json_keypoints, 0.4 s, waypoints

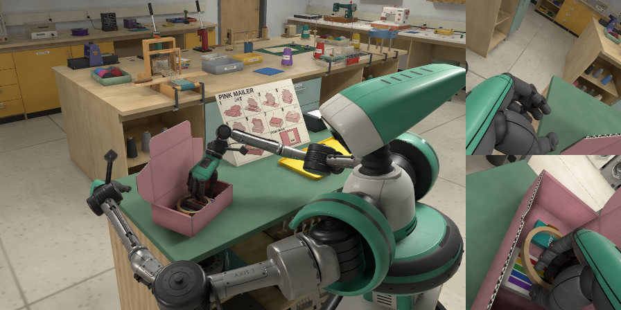R 605 -54 35, 3 -1 -100, 6 100 -1, 17, tips 16 31 124, 22 63 125, 4 61 124, -13 64 122, -28 64 109. L 701 203 158, 16 -87 -46, -97 -23 9, 25, tips 15 -27 124, 21 -67 125, 4 -67 125, -12 -68 121, -28 -70 109. Base. Camera -133 835 734, 52 -74 -43, -82 -58 0
{"right": {"points": [601.1, -52.7, 155.1, 603.4, -72.7, 35.4, 605.6, -36.1, 35.0], "thumb": [15.6, 30.6, 123.9], "index": [21.8, 63.4, 125.5], "middle": [3.9, 61.2, 124.3], "ring": [-12.5, 64.1, 122.1], "little": [-28.1, 64.1, 109.4]}, "left": {"points": [681.5, 307.7, 213.9, 679.2, 197.9, 160.5, 722.9, 208.3, 156.4], "thumb": [15.2, -27.1, 123.9], "index": [20.8, -67.2, 125.1], "middle": [4.0, -67.4, 125.3], "ring": [-12.5, -67.8, 121.2], "little": [-27.7, -69.8, 109.1]}, "base": [0.0, 0.0, 0.000]}

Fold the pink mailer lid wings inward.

{"right": {"points": [601.6, -52.4, 148.8, 603.8, -74.4, 29.1, 606.2, -33.7, 28.6], "thumb": [15.5, 28.7, 124.8], "index": [20.8, 65.2, 125.5], "middle": [3.9, 64.6, 125.5], "ring": [-12.5, 65.4, 121.1], "little": [-28.1, 67.9, 109.4]}, "left": {"points": [673.7, 276.6, 211.8, 674.9, 165.8, 158.8, 724.6, 180.9, 154.0], "thumb": [15.1, -22.5, 123.9], "index": [20.8, -71.4, 125.0], "middle": [4.0, -71.6, 125.2], "ring": [-12.5, -72.0, 121.2], "little": [-27.8, -74.0, 109.1]}, "base": [0.0, -0.1, 0.000]}
